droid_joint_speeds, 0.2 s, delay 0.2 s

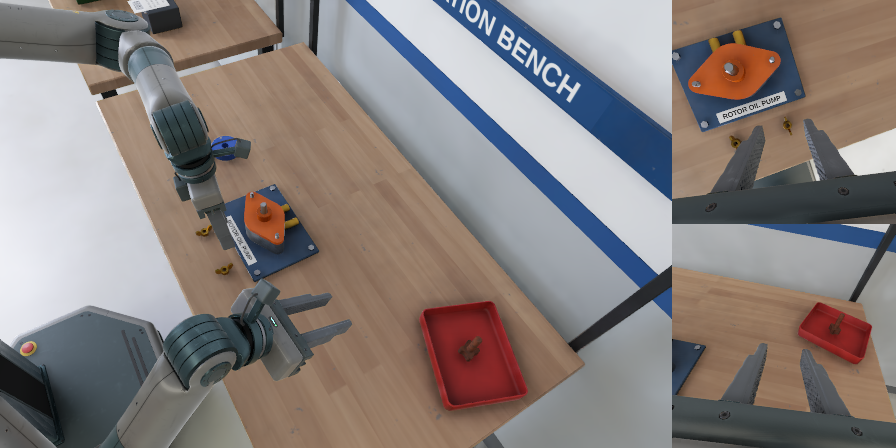R joints 4 32 18 130 -142 82 6, 591 -432 188, 81 6 -58, 8 -100 0, 46. L joints 70 1 -81 99 -115 93 84, 510 -156 124, 9 -14 -99, -17 -98 13, 54. Torso joints 811. Camera 384 -684 910, 35 46 -82, 86 -51 8

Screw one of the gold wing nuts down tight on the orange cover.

[0.00, 0.00, 0.00, 0.00, 0.00, 0.00, 0.00, 0.64, -0.11, -0.11, -0.09, -0.23, -0.01, 0.01, 0.13, 0.73, 0.000]
